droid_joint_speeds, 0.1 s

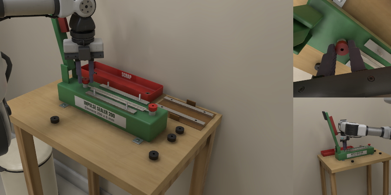R joints -70 100 92 99 80 87 -69, 727 174 90, 0 0 -100, 63 -77 0, 23. Torso joints 590. Base. Camera 76 -327 487, 79 36 -49, 43 -90 5

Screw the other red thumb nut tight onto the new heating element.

[0.00, -0.04, -0.03, 0.00, 0.03, 0.03, 0.68, 1.00, 0.000, 0.000, 0.000, 0.00]
